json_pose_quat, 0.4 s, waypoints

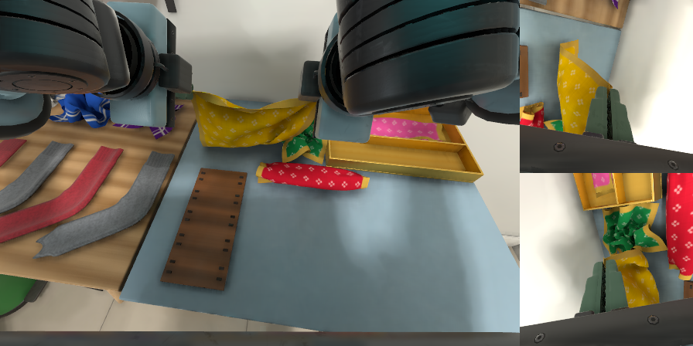R 510 -93 179, 71 -8 -70, -69 9 -71, 2. L 534 115 180, 72 -9 -69, 69 -9 72, 2. Base. Head 0 54. Camera 242 0 373, 58 0 -81, 0 -100 0
{"right": {"position": [0.510, -0.093, 0.179], "rotation": [0.260, -0.612, 0.690, -0.288], "gripper": 0.002}, "left": {"position": [0.534, 0.115, 0.180], "rotation": [0.294, 0.690, 0.609, 0.260], "gripper": 0.002}, "base": [0.000, 0.000, 0.000], "head": [0.002, 0.948]}

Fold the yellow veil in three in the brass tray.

{"right": {"position": [0.513, -0.104, 0.222], "gripper": 0.001}, "left": {"position": [0.536, 0.105, 0.222], "rotation": [0.294, 0.689, 0.609, 0.261], "gripper": 0.000}}
